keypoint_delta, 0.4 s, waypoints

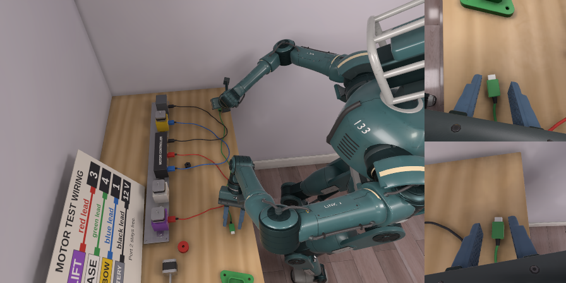R 17 898 963, -18 75 64, 97 1 26, 38. L 49 900 384, -13 81 -58, -98 -1 20, 39. Base. Camera 936, -2 77 64, 100 2 0

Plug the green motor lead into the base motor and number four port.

R500524501500500500500501500 L500523500500501500500501500 B500500500
